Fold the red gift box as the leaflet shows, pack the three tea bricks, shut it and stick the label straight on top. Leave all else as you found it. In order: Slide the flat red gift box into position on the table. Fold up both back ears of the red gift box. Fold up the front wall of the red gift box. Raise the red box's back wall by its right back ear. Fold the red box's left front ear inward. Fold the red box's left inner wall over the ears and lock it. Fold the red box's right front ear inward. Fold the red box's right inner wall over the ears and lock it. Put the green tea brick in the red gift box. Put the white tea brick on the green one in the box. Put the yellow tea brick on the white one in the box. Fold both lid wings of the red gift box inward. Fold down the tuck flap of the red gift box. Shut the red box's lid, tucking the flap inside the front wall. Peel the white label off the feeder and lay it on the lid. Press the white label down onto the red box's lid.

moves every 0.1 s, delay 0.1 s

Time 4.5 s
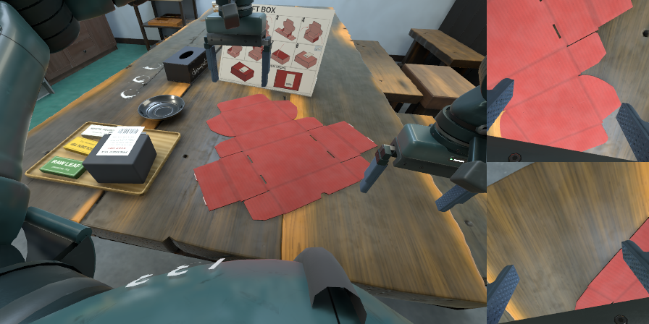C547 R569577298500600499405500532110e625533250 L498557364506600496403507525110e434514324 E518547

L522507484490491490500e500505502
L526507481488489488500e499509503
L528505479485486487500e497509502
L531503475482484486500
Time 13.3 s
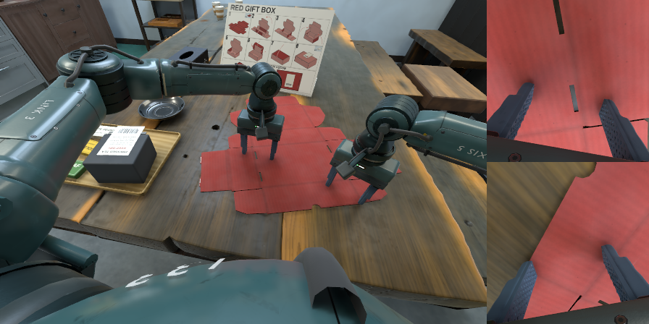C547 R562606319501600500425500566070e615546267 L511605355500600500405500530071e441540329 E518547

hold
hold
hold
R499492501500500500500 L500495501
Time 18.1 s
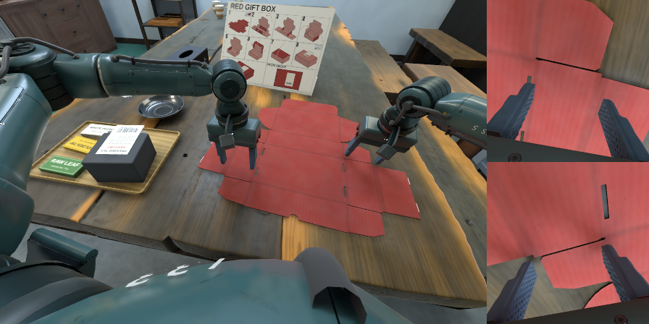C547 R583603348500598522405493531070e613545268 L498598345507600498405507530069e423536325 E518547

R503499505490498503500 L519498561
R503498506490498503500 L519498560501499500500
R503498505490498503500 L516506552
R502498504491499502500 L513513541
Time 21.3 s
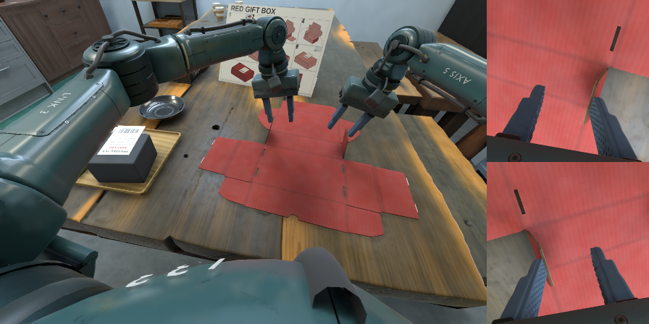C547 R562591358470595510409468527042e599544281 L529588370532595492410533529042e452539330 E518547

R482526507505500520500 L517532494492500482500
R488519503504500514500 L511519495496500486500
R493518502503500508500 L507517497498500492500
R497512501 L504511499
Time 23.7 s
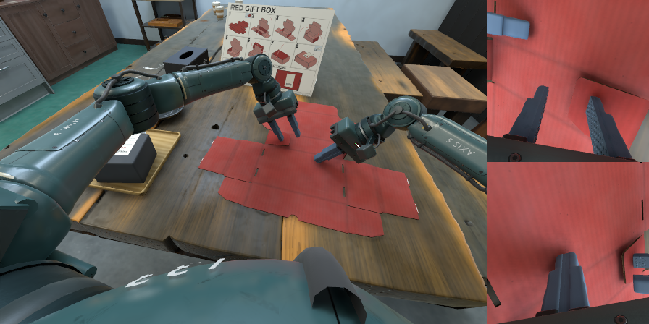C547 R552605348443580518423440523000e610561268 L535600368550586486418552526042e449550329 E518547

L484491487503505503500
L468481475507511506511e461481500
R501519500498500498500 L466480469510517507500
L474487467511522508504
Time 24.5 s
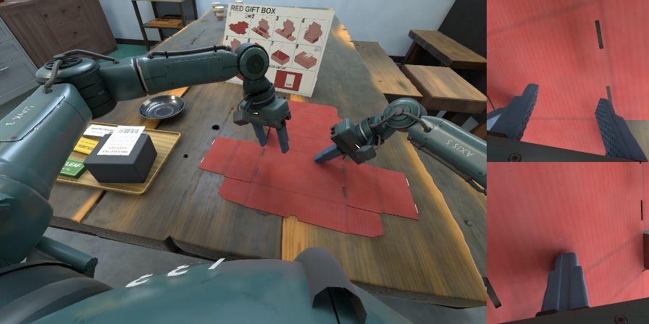C547 R552605348442580518424439523000e610561268 L519591345529595491439525575062e432541329 E518547

L494500473511525506500e501487500
L496501473510525507503e505491501
L500503472509525507500e511495502
R500519501 L506505471509526507500e517493502
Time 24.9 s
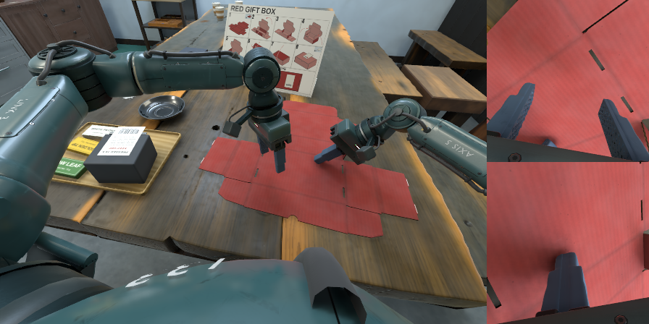C547 R552606348442580518424440523000e610562268 L518592333517598498469507595069e434539329 E518547

Re498506502 L513509468508527507500e527494504
L521512466506527507500e537498503
L527513466504526507500e546498501
L528516466504525508500
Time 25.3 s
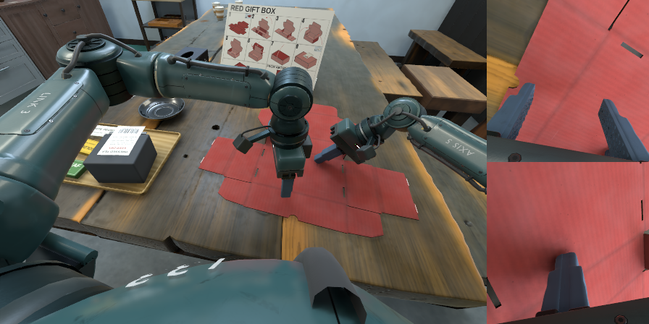C547 R552605348442580518424440523000e610561268 L526595318507600504508496600069e449536330 E518547

L523518474503519506500
L514521484502512503500
L507522493500506501500
L503519499
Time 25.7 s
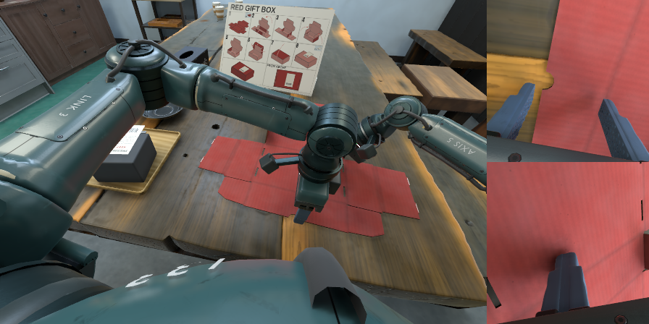C547 R552604348442580518424440523000e610560268 L533603309502600507529493595069e461538329 E518547

L501512502
L501506502500500500500
hold
hold
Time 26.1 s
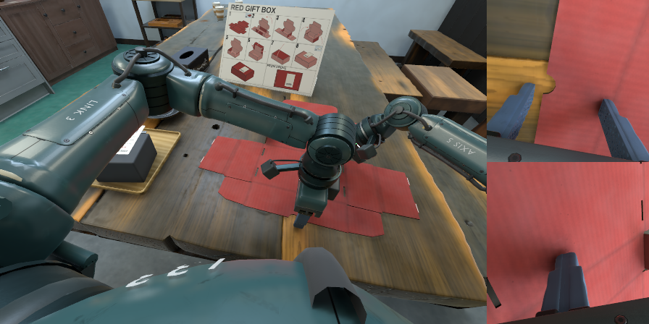C547 R552605348442580518424440523000e610561269 L533605309502600506529494595069e462539329 E518547

R500519497 L503504510
R501519494 L506502517
L506499517
L503495510
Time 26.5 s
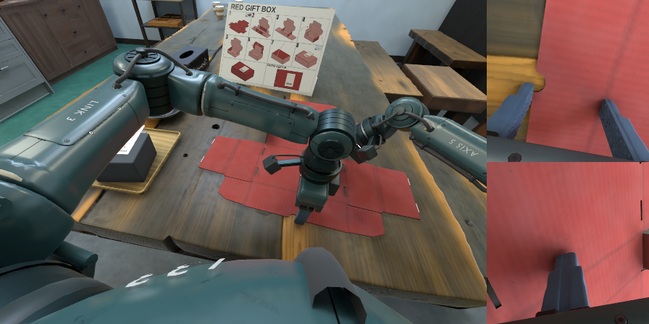C547 R552604347442579520424439522000e611561267 L534605312501600504530496595072e462540329 E518547

L503490511
L503487511
L504485513502499499508
L505484515
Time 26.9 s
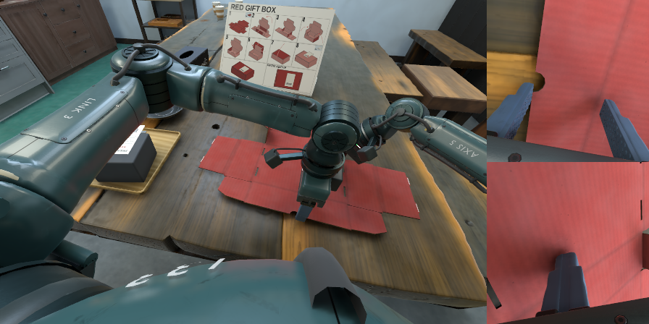C547 R552604348442579520424439522000e611561267 L534600312501600504530496595073e462537329 E518547

L505483518
L506483520
L507486522
L507490523504499496490e498491500
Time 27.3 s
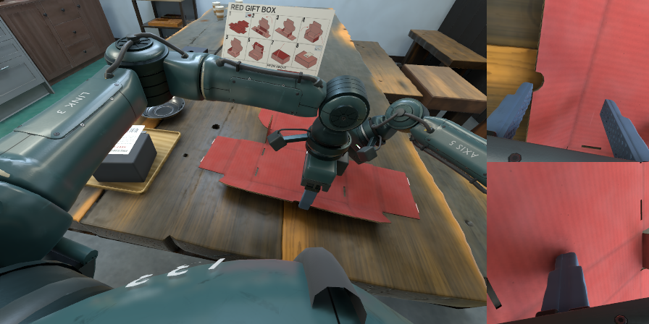C547 R552604348443579520424439522000e611561267 L536592317501600503531497595073e462534329 E518547

R501519494 L509494529502498487500e482498503
L512499537500497477482
L513509539499497472500
L512521535499496471486
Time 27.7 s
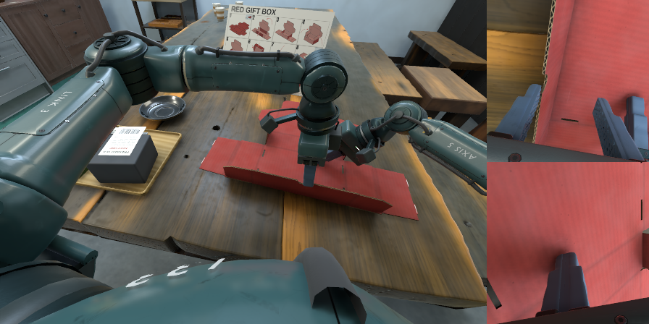C547 R552606348443579521424439522000e612561267 L539587328527596499528493596053e450538330 E518547

L509529525499497472500
L507532516498498475500
R501519494 L506530508498498482500
L505519510499498488497
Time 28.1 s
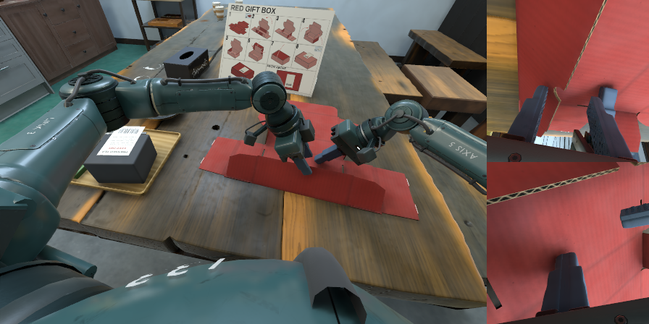C547 R552605347442579520424439522000e611561267 L541595335559581497521488597045e435552328 E518547

L502514511501498494500
hold
hold
L500511509
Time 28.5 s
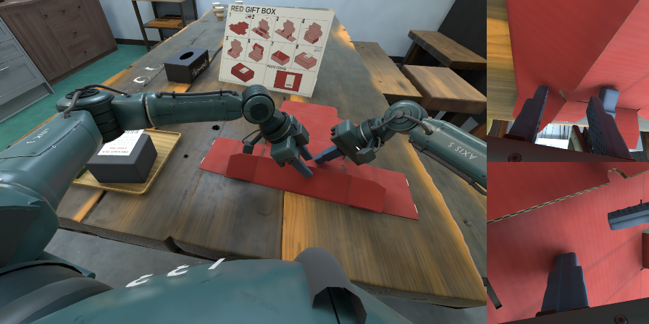C547 R552605348443579521424439522000e611561267 L541596336564577496520488597042e432555327 E518547

hold
hold
hold
hold
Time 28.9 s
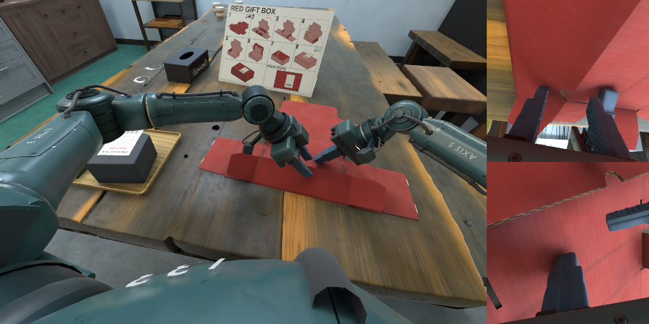C547 R552605348443579521424439522000e611561267 L541597336564577496520488597042e432555327 E518547

L500509508
hold
hold
R506501494494499492513 L500508507
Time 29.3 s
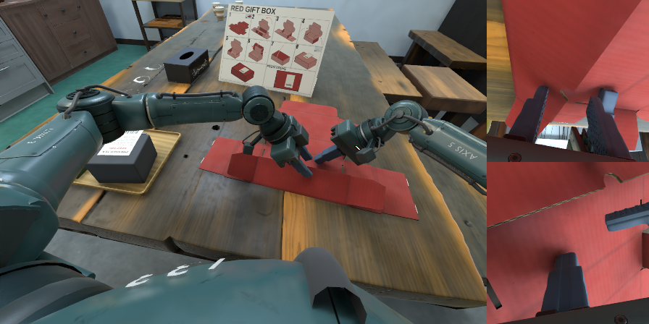C547 R552605348443579521424439522000e611561267 L541597336564577496520488597042e432555327 E518547

R513486494492499486525 L499508506
R524480494492501480500
R529479494494501476525 L498507500
R533486494493500473500
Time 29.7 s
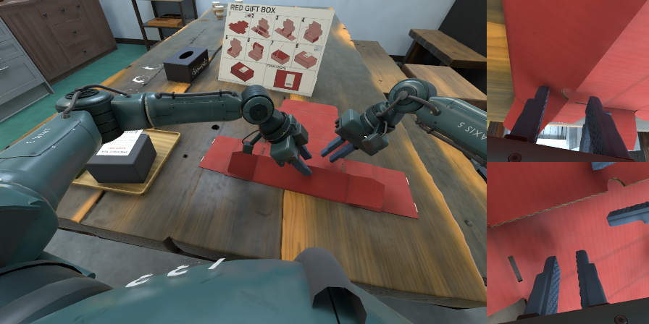C547 R560598344465593512411463527028e611550270 L541597336564577498519487597040e432555327 E518547

R534490498493500474505 L498508500
R529493515492500478500 L498508499
R523496532492500483491 L498508499500500502500
R515498536495500490500 L498507499
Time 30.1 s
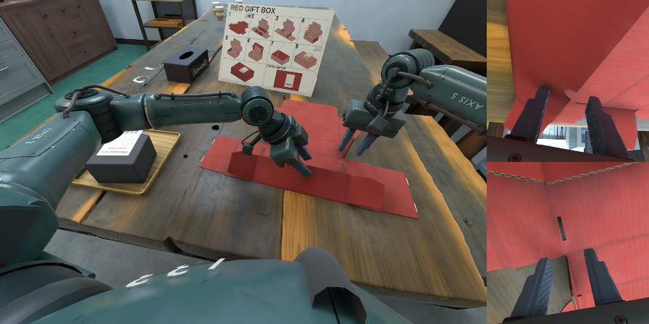C547 R572595350497600501404496529035e601541279 L541597336564577498519486597040e432555327 E518547

R510500530 L498507499
R505501518
hold
hold
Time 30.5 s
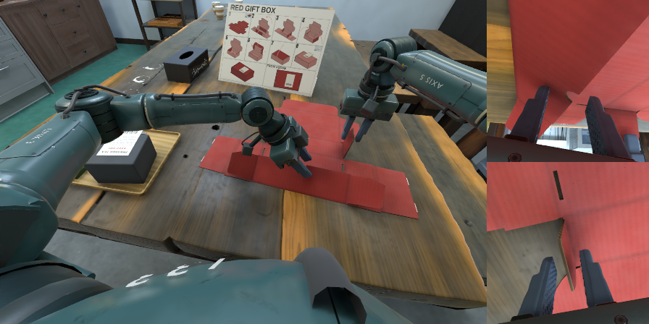C547 R575594358500600500404500529026e592540285 L541597335564577498519487597040e432555326 E518547

R500501501 L498506500
hold
hold
hold
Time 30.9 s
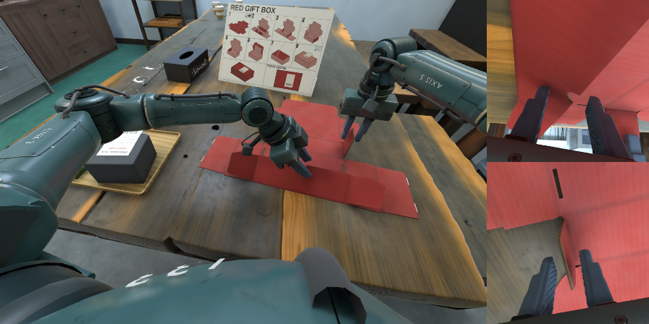C547 R575594358500600500404500529026e592540285 L541597335564577498520487597040e431555327 E518547

hold
hold
R500502501
hold
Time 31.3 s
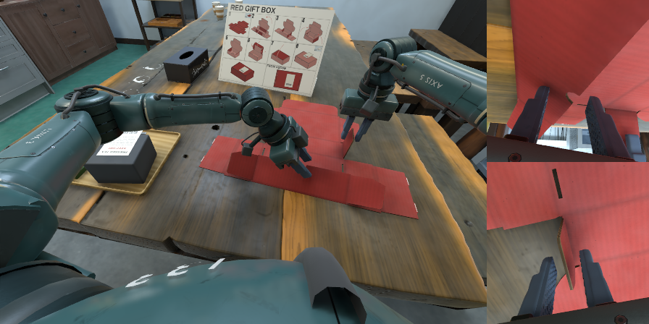C547 R575595358500600500404500529026e592540285 L541597335564577498520487597040e431555327 E518547

hold
hold
R501501502500501500495
R501501503
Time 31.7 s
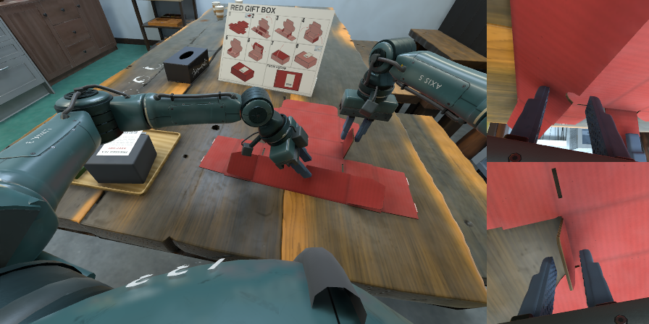C547 R575595358500600500404500530022e592540285 L541597335564577498520487597040e431555327 E518547

R500501503500500500495
hold
R500500501500500500495
hold
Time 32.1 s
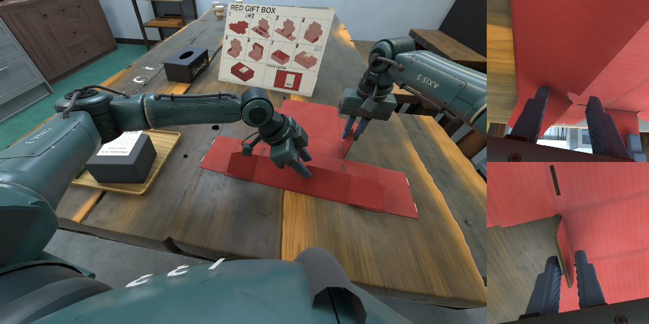C547 R575595359500600500405500530012e591540286 L541597335564577498520487597040e431555327 E518547

R500500500499500500497
hold
R500501500500500500497
hold
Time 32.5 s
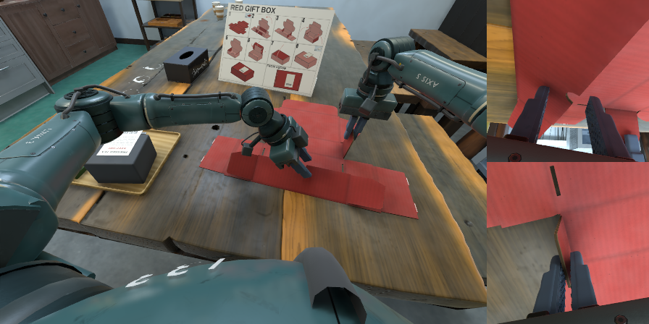C547 R575595359500600500405500530003e590540286 L541597335564577498520487597040e431555327 E518547

hold
R501500499
R499497493502500499497
R496493485504500498500
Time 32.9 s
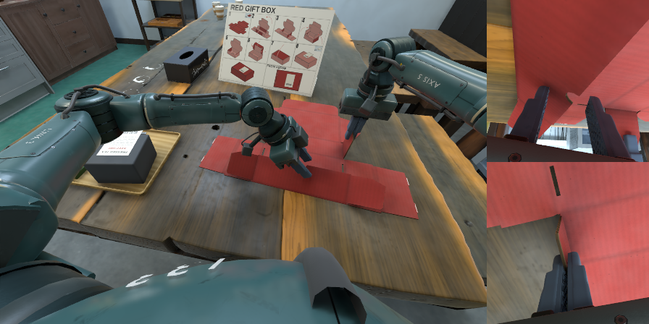C547 R575594358501600502405500530002e593540284 L541597335564577497520487597041e431555326 E518547

R493491480507500498500
R491492478511499497505
R490496478514498496500
R490499478516498496500
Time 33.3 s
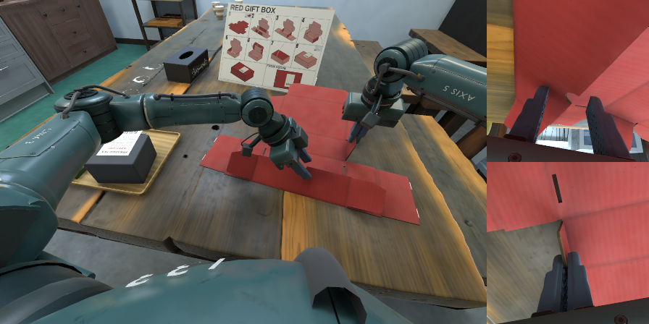C547 R573591350508598520405501532003e607539275 L540597334563577496520488597042e431555326 E518547

R490502478515498496500
R489507478513498497500
R489512478508498498500
R489517477503498500500
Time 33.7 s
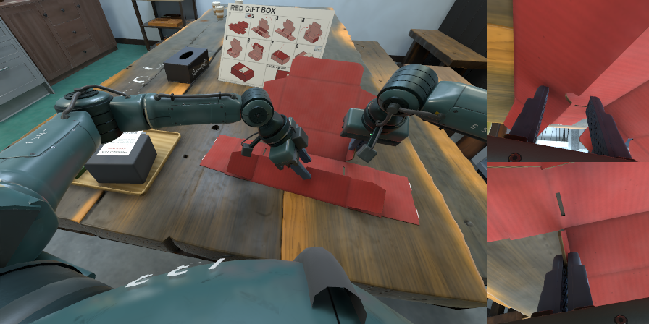C547 R571592343514590542405500532003e615540266 L540597334563577497520488597041e431555327 E518547

R490521479498498501500
R491524481494498502505
R494525489491497503500
R496524496489498504500
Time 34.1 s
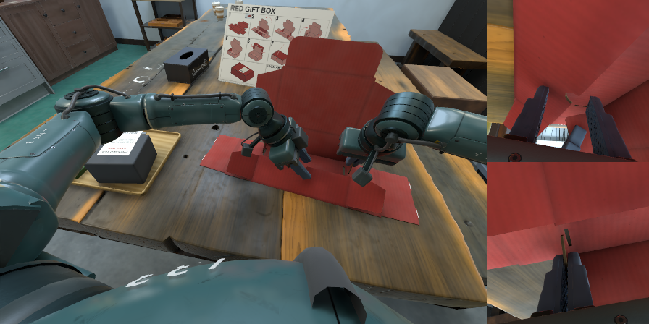C547 R568598336513591539405500531003e617542265 L541597335563577497520487597041e432555327 E518547

R498523500489499504500
R499521501490499503500
R500519502493499502500
R501516501
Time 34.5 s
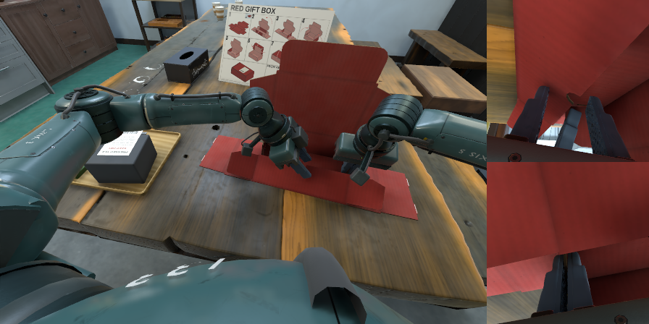C547 R568604336509596528405500530002e615545267 L541597335564577498520487597040e432555327 E518547

R501515501
R501516500
R501518501
R502517501
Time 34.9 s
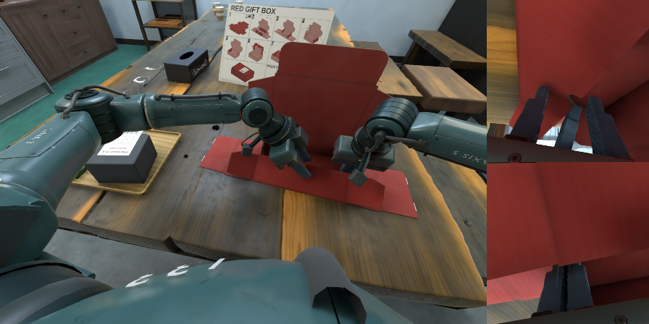C547 R568605336509596528405500530002e615545267 L541597335564577498520486597040e432555327 E518547

R502518501
hold
hold
R502518500498500500490 L493496499501501512500e509481505
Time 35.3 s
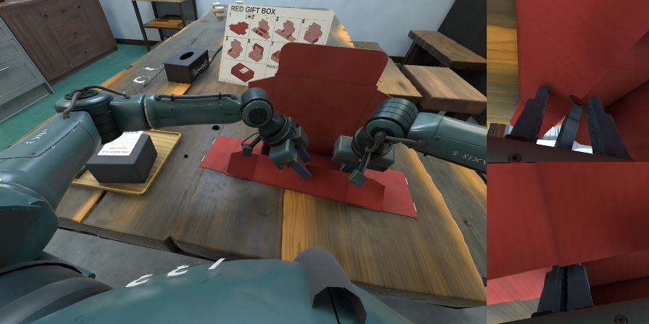C547 R568605336508596528405500530002e615546267 L541597335564577498520486597040e432555327 E518547

L485485496502503523503
R502518499 L480476495502504527500
L476475493501503528504
R501518498 L470476488501503527500
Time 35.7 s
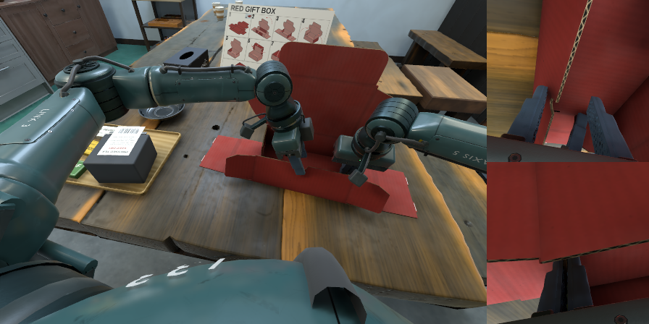C547 R568605336509596528405500530002e615545267 L533589332533594498528493596046e440540330 E518547

L465479482500502524505
L461488473500501518500
R501518497 L458497465501500512504e482486497
L457504463502500509500e478489496
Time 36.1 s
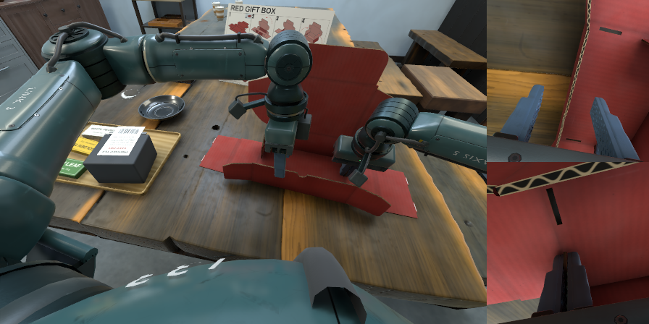C547 R568605336509596528405500530002e615545267 L517583320508600499530499595055e439532329 E518547

R501518496 L458510465502500508505
L464525476
R501517495 L469538489500500502500
L468536504
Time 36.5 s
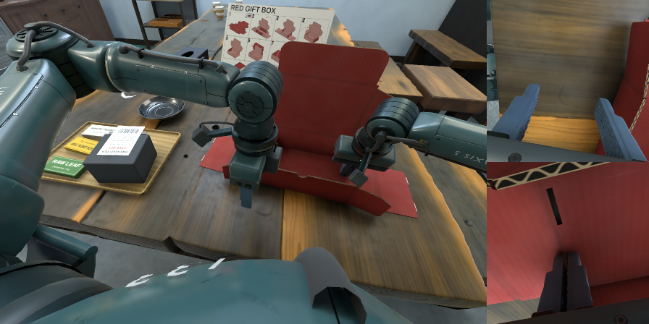C547 R568605336508596528405500530002e615545267 L502593310501600501531499595060e429534327 E518547

L466526516
L471518529
L480514538499500500503
L495510542e494501497
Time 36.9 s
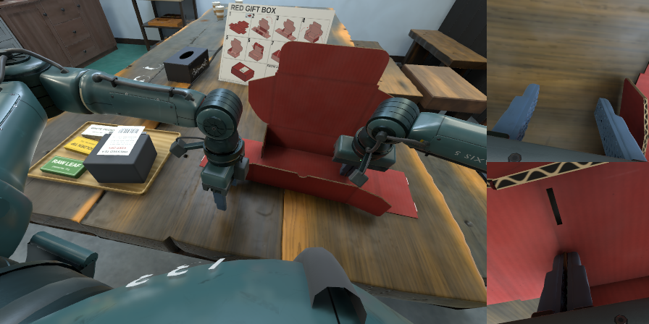C547 R568605336508596528405500530002e615545267 L489602320501600500531500595062e415539322 E518547

L508505541
L518499533
L522494522
L523489513
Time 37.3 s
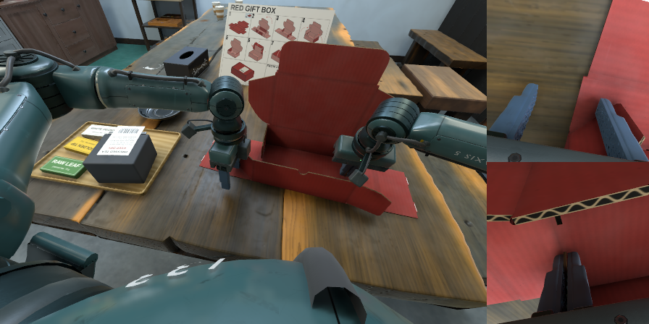C547 R568605336508596528405499530002e615545267 L495602334500600500531500595063e421539325 E518547

L521487506
L521485501
L521485499501500500488
L525488499
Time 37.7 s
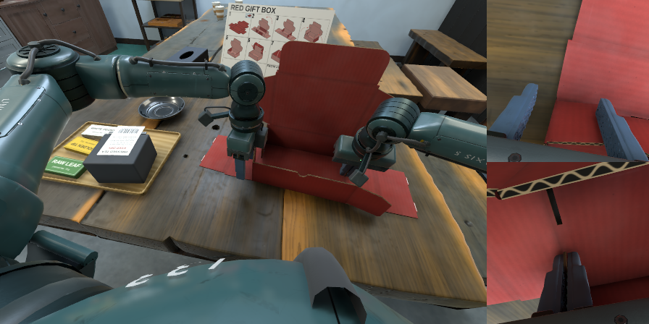C547 R568605336508596528405499530002e615545267 L503596335500600501530499595062e429537327 E518547

L528493500500500500475
L526499495
L519504490500500500479e517497502
L513506488e511498501
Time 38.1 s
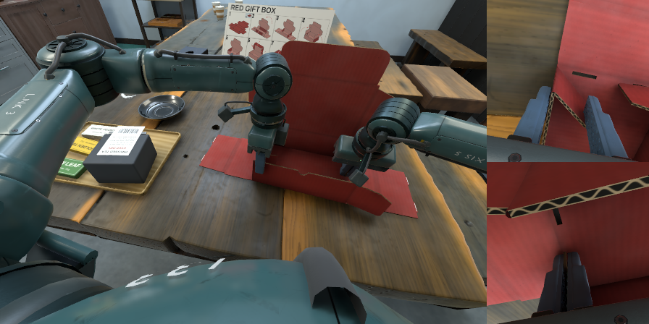C547 R568605336508596528405500530002e615545267 L513594333500600501530499595029e439535329 E518547

Re500505499 L509507489500500500490
L506508490500500500486
L504508491
L502506495
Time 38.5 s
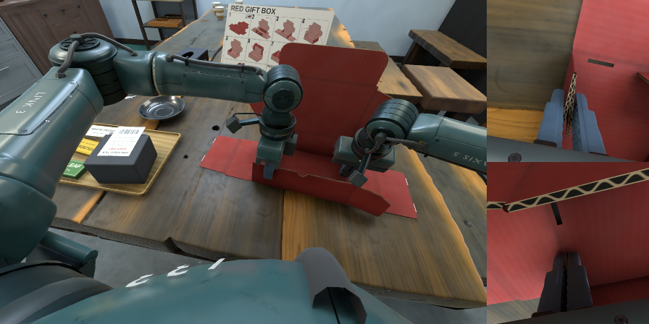C547 R568606336508596528405500530002e615546267 L516597329500600502530498595011e441536329 E518547

hold
hold
hold
L502501501498501500511
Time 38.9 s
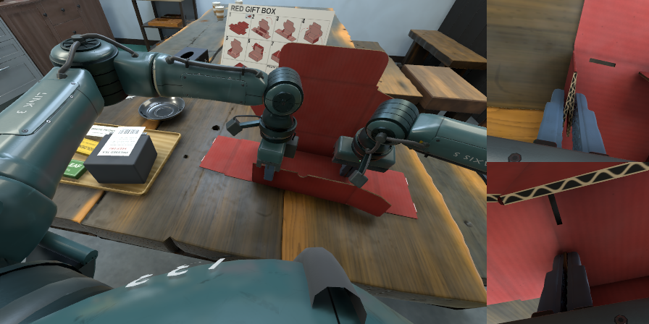C547 R568606336508596528405500530002e615546267 L516597328500600502530498595010e442536329 E518547

L503499504498501500525
L504493507
L502485508499499500516
L498474509500493500500
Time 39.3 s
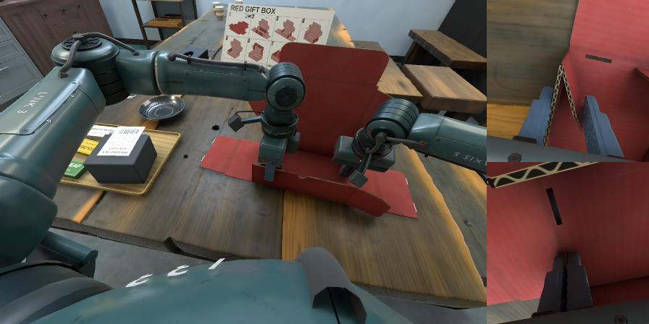C547 R568606336508596528405499530002e615546267 L517594330500600500530499595039e442535329 E518547

L493468508500485500500
L489474510500478501500
L486485511500474501506
L485492512500473500500
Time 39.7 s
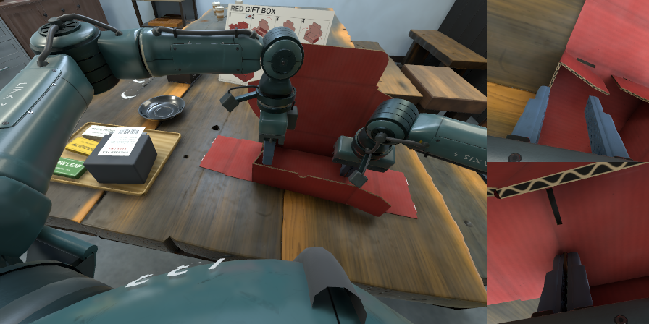C547 R568606336508596528405500530002e615546267 L513583334500600501501499600045e438530328 E518547

L484495513499472500505
L484497514499471500500
L484500515499472500505
L483501516500472500500
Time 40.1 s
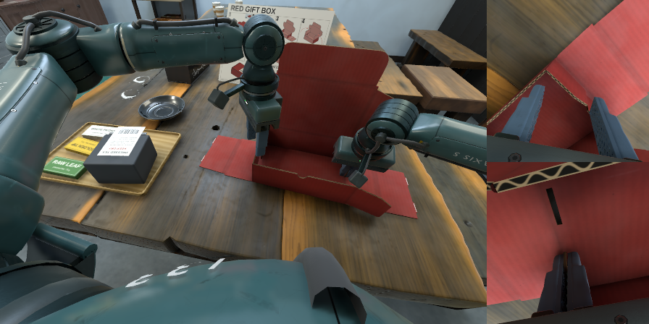C547 R568606336508596528405500530002e615546267 L505581340501600500460500592055e431530327 E518547

L482502516499472500505e485499496
L482502516499472499500e483498495
L482503517499473499506e484499495
L481505518499472500500
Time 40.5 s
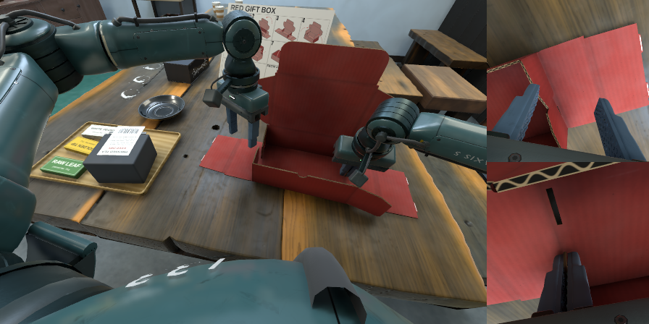C547 R568605336508596528405500530002e615545267 L497582346503600499426502568066e424529325 E518547

L480508518499472500504
L476515520499473499500
L473524522499477498500
L474534520499486499500
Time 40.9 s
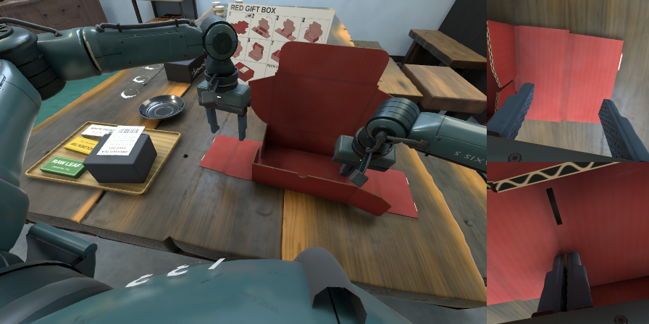C547 R568605336508596528405500530002e615545267 L487587355505600499406505534070e417533323 E518547

L480539515500495499500
L488535509
L496526504
L500520501500500500500e500506500
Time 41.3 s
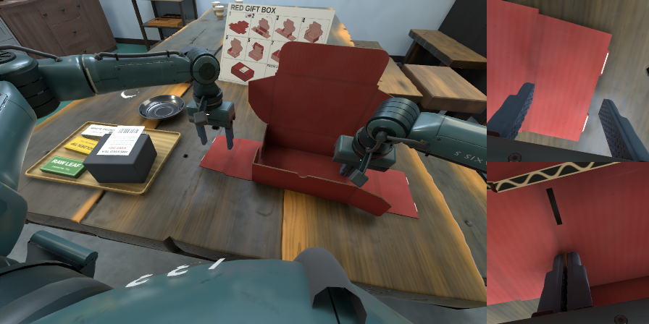C547 R568605336508596528405500530002e615545267 L481601359506600499405506530070e413539322 E518547

L500518500e501503501
L501511501
L501505501
hold
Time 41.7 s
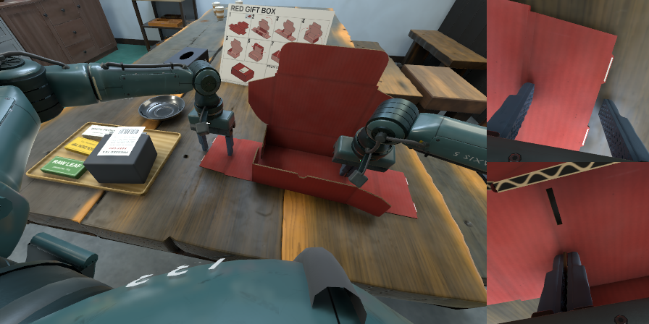C547 R568606336508596528405500530002e615546267 L481606359505600499405505530070e414540322 E518547

hold
L507503500
L512501499499501499500
L512497499
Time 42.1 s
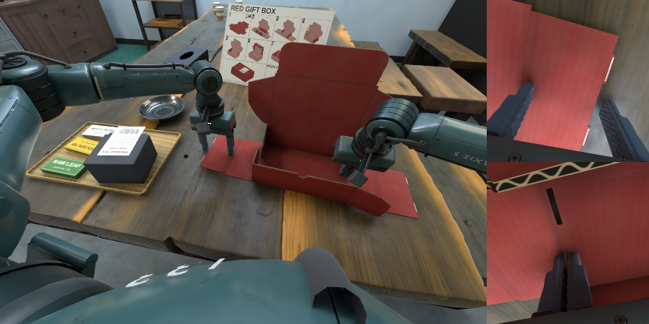C547 R568605336508596528405500530002e615546267 L483606359505600499405505530070e416540323 E518547

L506493499
L506488499
L507485498
L510483498
